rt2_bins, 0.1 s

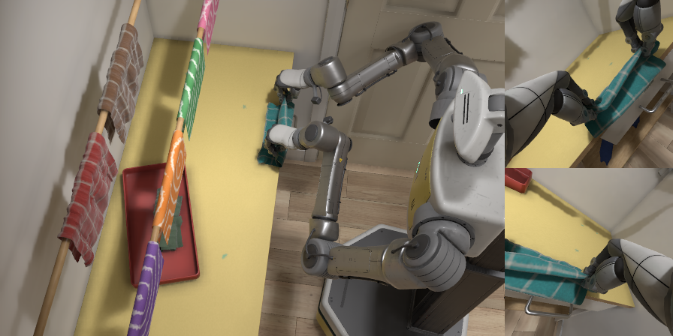R 548 -350 818, 11 -2 -99, 99 -13 11, 0, tips 17 41 135, 25 55 136, 7 55 136, -12 52 131. L 522 -166 821, 11 -2 -99, -97 22 -12, 0, tips 17 -41 135, 27 -53 135, 6 -56 136, -11 -48 129. Base. Camera 349 765 2441, 13 -46 -88, -96 -27 0

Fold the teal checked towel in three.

0 132 129 123 129 133 129 255 128 128 128 128 128 128 128 128 128 128 128 128 132 129 123 130 133 129 255 128 128 128 128 128 128 128 128 128 128 128 128 128 128 128
